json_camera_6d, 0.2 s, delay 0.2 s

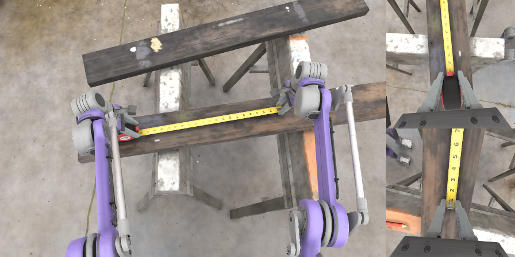R 320 -75 1051, -8 35 93, -17 -93 33, 23. L -201 2 994, 34 27 90, 16 93 -34, 35. Camera 1760, -1 -34 -94
{"right": {"position": [0.320, -0.075, 1.051], "rotation": [-0.982, 0.134, -0.134, -0.172, -0.927, 0.332], "gripper": 0.023}, "left": {"position": [-0.201, 0.002, 0.994], "rotation": [0.926, -0.264, -0.268, 0.165, 0.925, -0.341], "gripper": 0.035}}

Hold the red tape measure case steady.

{"right": {"position": [0.320, -0.075, 1.051], "rotation": [-0.983, 0.136, -0.127, -0.171, -0.928, 0.331], "gripper": 0.000}, "left": {"position": [-0.198, 0.002, 0.995], "rotation": [0.966, -0.227, -0.123, 0.174, 0.925, -0.338], "gripper": 0.034}}
